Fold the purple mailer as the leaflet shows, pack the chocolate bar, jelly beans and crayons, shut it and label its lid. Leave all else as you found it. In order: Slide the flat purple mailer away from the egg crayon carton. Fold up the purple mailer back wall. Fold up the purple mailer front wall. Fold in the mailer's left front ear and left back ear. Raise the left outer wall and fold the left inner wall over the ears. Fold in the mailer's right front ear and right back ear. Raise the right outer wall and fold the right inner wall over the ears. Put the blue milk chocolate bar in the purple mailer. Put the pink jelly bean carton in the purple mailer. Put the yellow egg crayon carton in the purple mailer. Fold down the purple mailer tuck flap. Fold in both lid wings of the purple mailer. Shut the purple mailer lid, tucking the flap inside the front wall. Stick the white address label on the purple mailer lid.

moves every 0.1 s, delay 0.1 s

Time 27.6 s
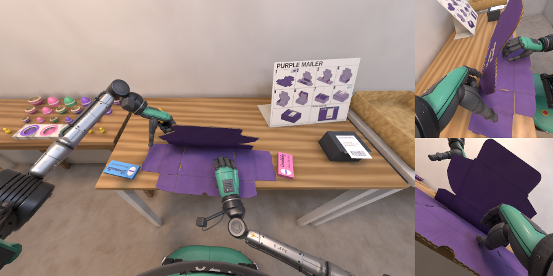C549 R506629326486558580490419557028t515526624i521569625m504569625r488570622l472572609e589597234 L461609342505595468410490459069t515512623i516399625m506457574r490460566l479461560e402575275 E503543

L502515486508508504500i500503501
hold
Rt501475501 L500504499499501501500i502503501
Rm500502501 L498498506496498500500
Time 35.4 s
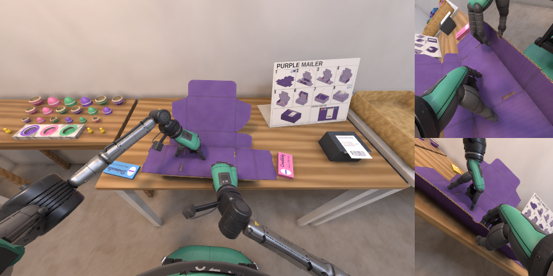C549 R505626314497593538492462592026t515524624i521566625m504564626r488565622l472568609e585599233 L481633341491600502401491509071t515512623i515394624m506457574r490460566l479461560e414582277 E503543

Rt500504500i500495500m500494500r500494500l500495500
Rt500504500i500495500m500494499r500494500l500495500
Rt500504500i500495500m500494499r500494500l500495500
R500500501499500500500t500505500i500495500m500495500r500494500l500495500
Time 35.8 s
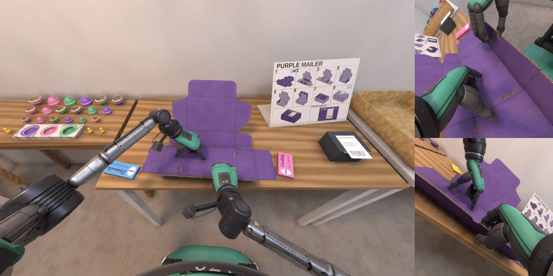C549 R505626314497593537492462592014t515529624i521559625m504556625r488556622l472561609e585599233 L481633341491600502401491509071t515512623i515394624m506457574r490460566l479461560e414582277 E503543

R500500506494500500500t500505500i500495500m500496500r500495499l500494500
R500500510488500499500t500505500i500495500m500496500l500494500e493501518 Li504509503
R500499513484500499500t500505500i500495500r500498500l500495500e490501523
R500499513483500499500t500501500i500499500m499500500r500497500l500495500e488501523
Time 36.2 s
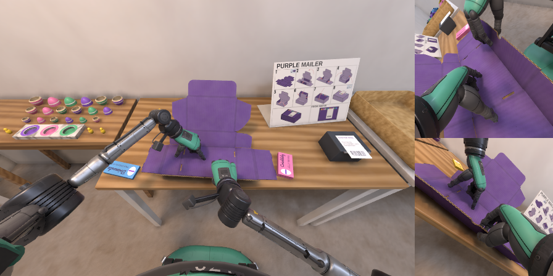C549 R505626316498597524491476597004t515533625i521553626m504551625r488551621l472554609e583599238 L481632341491600502401491509071t515512623i515394624m506457574r490460566l479461560e414582277 E503543

R501500513484500499500t501510497i500496498m500499499r500497500l500496500e486500522
R501500512485500498500t502523491i499490495m500496497
R500500508490500499500t504534483i499484491m501492495
Rt504533483i499484491m501493496
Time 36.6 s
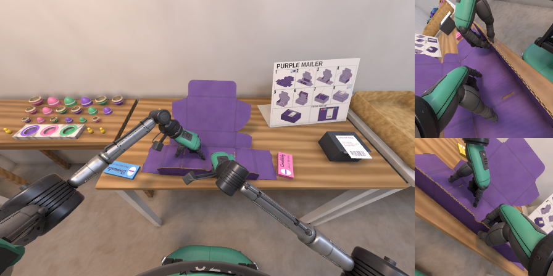C549 R506626320500600504491496600000t515538623i520551624m504550624r488549621l472551609e578599246 L481633341491600502401491509072t515512623i515394624m506457574r490460566l479461560e414582277 E503543

Ri499482491m501492496r500498500l500498500
Ri501481491m501491496 Li503509503
Rr501495498 L495504497499500504500
R500501502r501495497 L486485498499496503500
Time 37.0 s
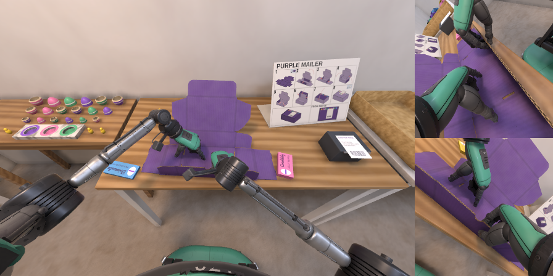C549 R506626320500600503491497600000t516538623i520551624m505549624r487548622l472549609e577599246 L481632340491600502401491509072t515512623i515394624m506457574r490460566l479461560e414582277 E503543

R500502501 L473465500499491502500
R500503500 L458462502501481500500i499500500
R500504499 L447476500501472499500i498494498e456486472
L441487500500467498500i497493498
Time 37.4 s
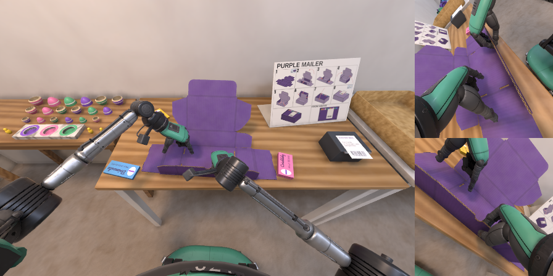C549 R506626320499600504491496600000t516538623i520551624m505549624r487547621l472549609e578599246 L465621340491600500402491483069t515512623i517399626m506457574r490460566l479461560e400577270 E503543

R500504500 L441490501500467497500i498495498
L448494507501467497500
L458497514501467497500
L472504525502466497500
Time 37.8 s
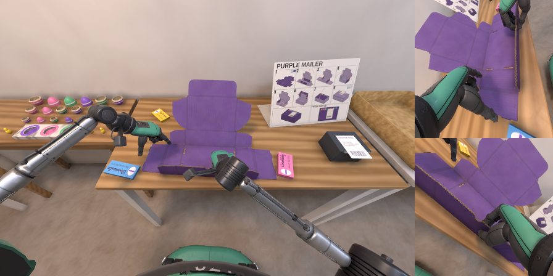C549 R506626320500600504491496599000t516538623i520551624m505549624r487547621l472549609e578599246 L446618342496600498417495445071t515512623i515395624m506457574r490460566l479461560e389573259 E503543

L485510536503467498500
L501517546502471499500
L512519549502477499500
L512514534501487500500
